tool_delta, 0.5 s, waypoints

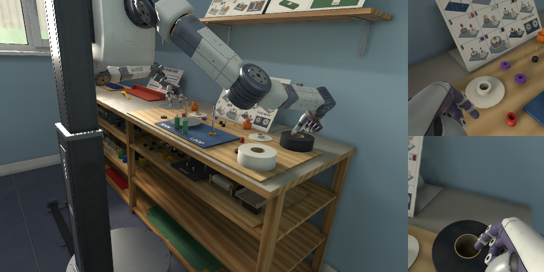R 410 312 1004, -33 86 39, 76 0 64, 36, tips 15 12 124, 15 81 125, 6 44 74, -10 40 66, -21 40 59. L -150 317 1493, 19 89 -41, -91 0 -42, 21, tips 15 -21 124, 15 -72 126, 7 -44 74, -10 -40 66, -21 -39 59. Base. Camera 1208, 2 33 94, 100 -5 0

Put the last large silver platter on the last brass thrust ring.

R500500500500500500499t500501500i500500500m499500500r500500499l500500500 L322481418525498451500t500500500i500501500m500501500r500500500l500500500 B500500500
